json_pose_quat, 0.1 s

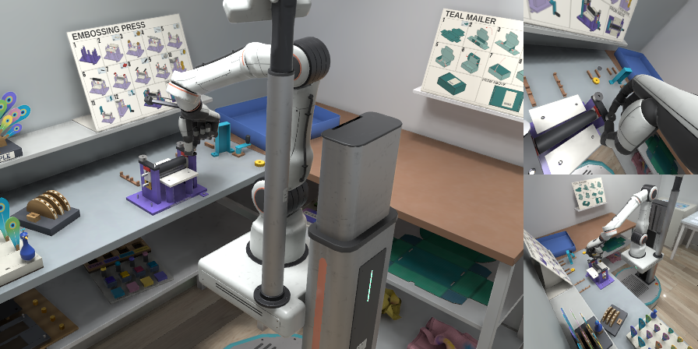R 488 -76 136, 0 1 -100, 53 -85 -1, 9, tips 24 44 155, 26 85 157, 9 63 91, -15 60 81, -31 59 73. Base. Camera -752 971 889, 60 -66 -46, -73 -68 2
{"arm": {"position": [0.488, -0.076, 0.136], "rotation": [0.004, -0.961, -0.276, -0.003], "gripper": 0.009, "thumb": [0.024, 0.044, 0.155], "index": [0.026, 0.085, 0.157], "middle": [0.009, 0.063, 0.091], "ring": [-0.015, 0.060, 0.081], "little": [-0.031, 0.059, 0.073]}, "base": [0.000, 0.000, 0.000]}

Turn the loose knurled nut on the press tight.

{"arm": {"position": [0.488, -0.075, 0.136], "rotation": [-0.001, -0.995, -0.101, 0.001], "gripper": 0.000, "thumb": [0.025, 0.051, 0.153], "index": [0.027, 0.078, 0.154], "middle": [0.009, 0.064, 0.089], "ring": [-0.015, 0.062, 0.080], "little": [-0.031, 0.060, 0.072]}}
